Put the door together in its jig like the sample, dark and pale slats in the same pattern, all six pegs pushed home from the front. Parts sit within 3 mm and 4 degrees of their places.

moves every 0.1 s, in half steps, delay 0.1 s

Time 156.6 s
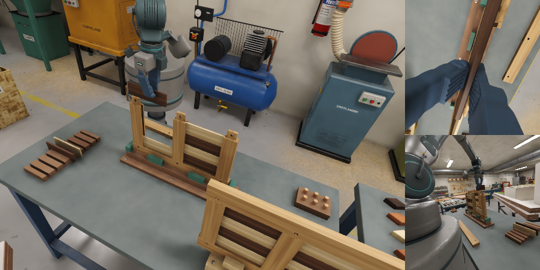C539 R474603426498600500542501591007e458509514

R520516509
hold
hold
hold
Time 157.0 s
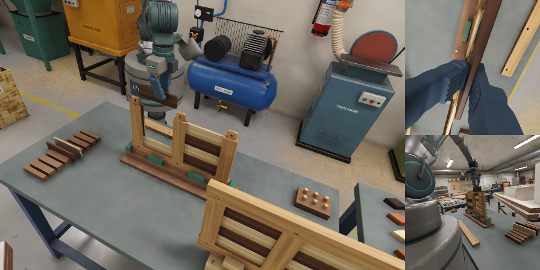C539 R478606427500600500542500591007e459509514

hold
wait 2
R495496504
hold
hold
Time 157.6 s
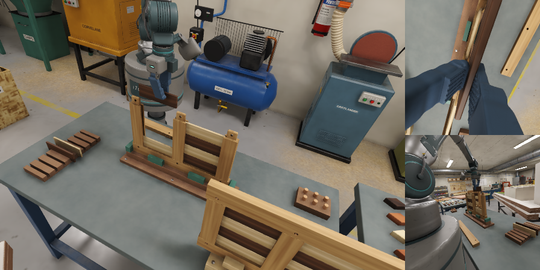C539 R478606427500600500542500591007e459509514

R500498503
hold
R500502503
R500508503
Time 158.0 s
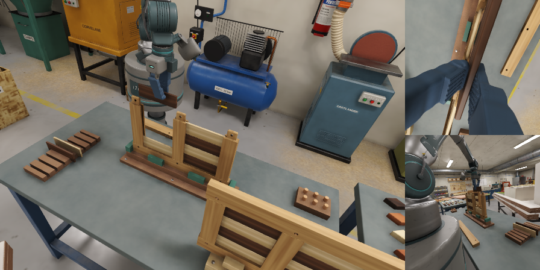C539 R478606427500600500542500591007e459509514

R500518503
R500528503
R500532503
R500532503
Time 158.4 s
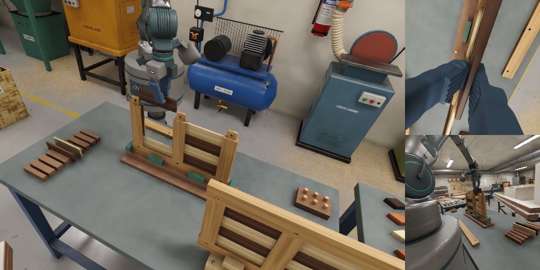C539 R478612427500600500542500591007e459511512

R500528503
R500522503
R498514504
hold
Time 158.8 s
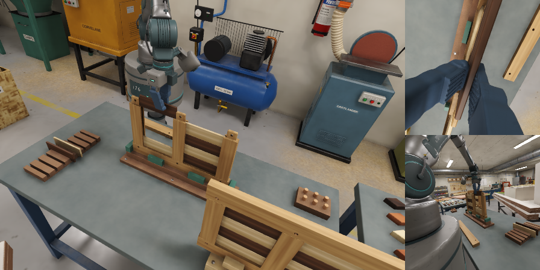C539 R478617427500600500542500591007e459512511

hold
hold
R500522503
R500552503
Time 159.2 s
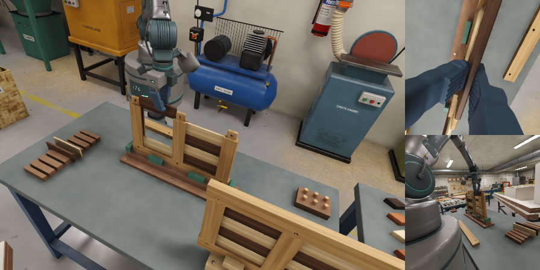C539 R478619427500600500542500591007e460513510

R498578501
R498588501
R498594504
R498590504
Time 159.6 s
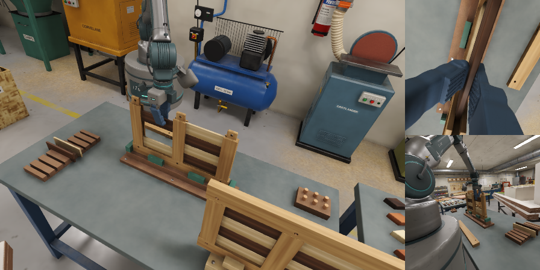C539 R478638427500600500542500591007e461520503

R500574503
R500554503
R500534503
R498520504
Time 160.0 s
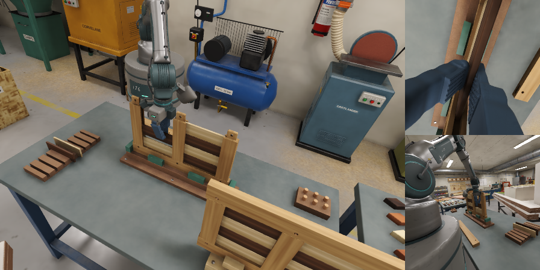C539 R478651427500600500542500591007e462526498

R500508503
hold
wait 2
R498498501500500500510
R497498503500500500507
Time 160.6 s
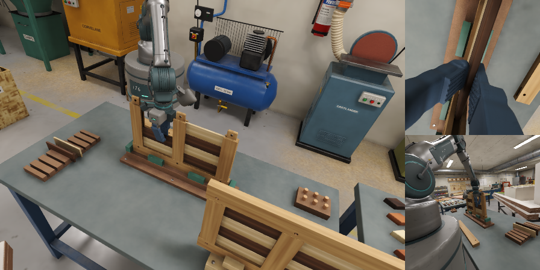C539 R478653427500600500542500591007e463527497

hold
hold
R500486503
R501468504
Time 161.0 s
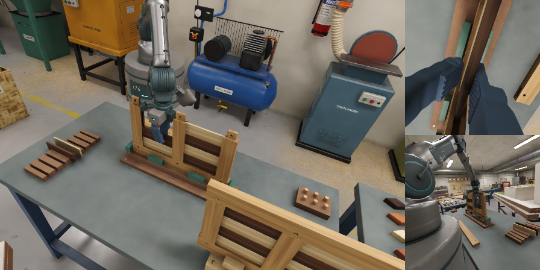C539 R478653427500600500542500591014e462527497

R501444504
R501424504
R496422501
R489440496
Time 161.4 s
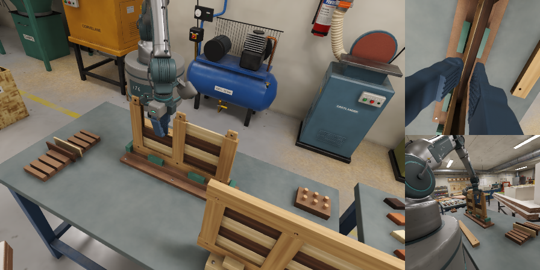C539 R478641427500600500542500591014e461520503

R470468486498500501500
R444494473496498501500
R419508471494496499500
R400514479494496499500
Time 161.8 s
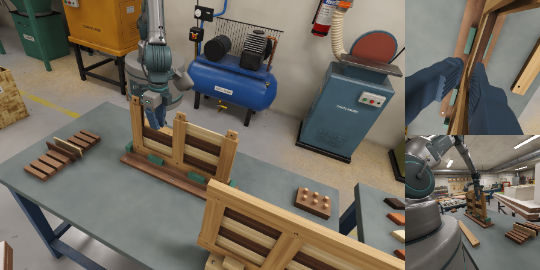C539 R470636423500600498541502591014e456519502

R394516497496496501500
R396518518497496503500
R401520535498496501500
R405524545500498503500
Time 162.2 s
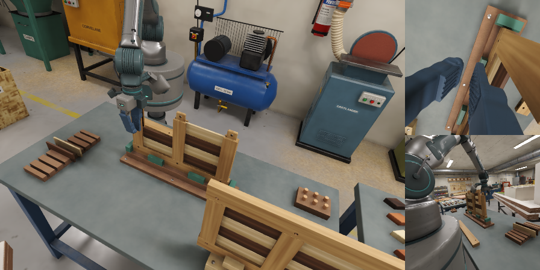C539 R449640423500600496538504592014e446518502

R404528548501498502500
R405532545
R404534540504502502500
R404538538
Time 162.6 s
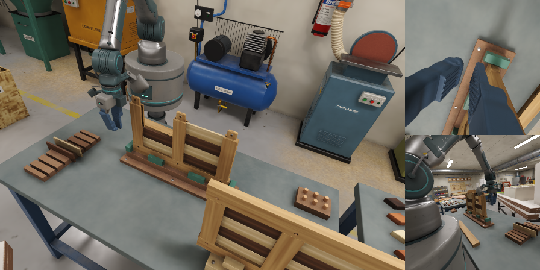C539 R428647432500600496537503593014e435518503

R405542532503502500500
R405544529503502500500
R404544525503502500500
R403544520501504502500
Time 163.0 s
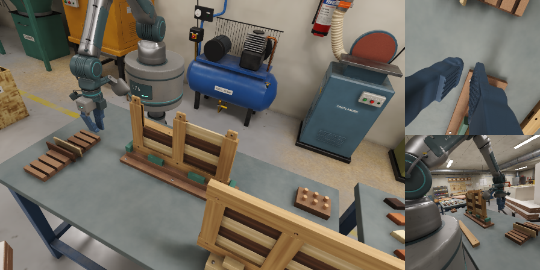C539 R408656438500600499538501592014e424523501

R403546518501504502500
R406546518
R407546517500504500500
R407546517
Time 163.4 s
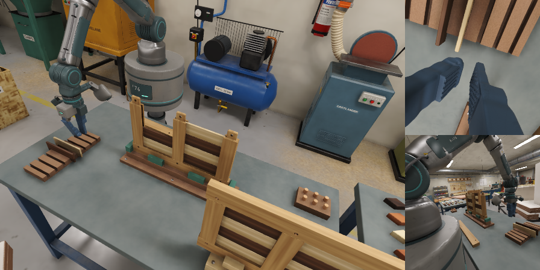C539 R388667441500600500540500592014e411532498

R418540513
R438530512500502503500
R462518508
hold
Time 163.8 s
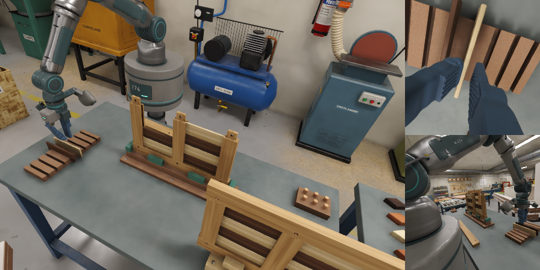C539 R373674444500600500542500591014e403538498

R498498501498500501500
hold
hold
R510516497
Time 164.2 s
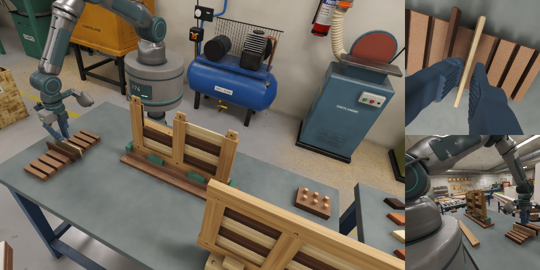C539 R371675444500600500542500591014e402539498

R519534492
R525546490
R525544490
R522536492
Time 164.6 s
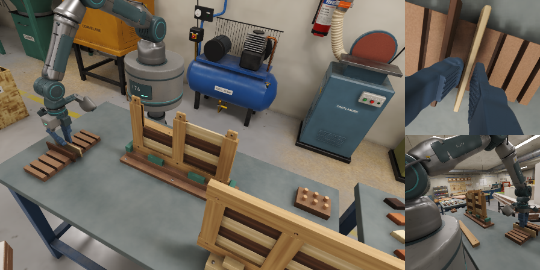C539 R374683442500600500542500591014e403545494

R512524493
R507510496
hold
R501498502
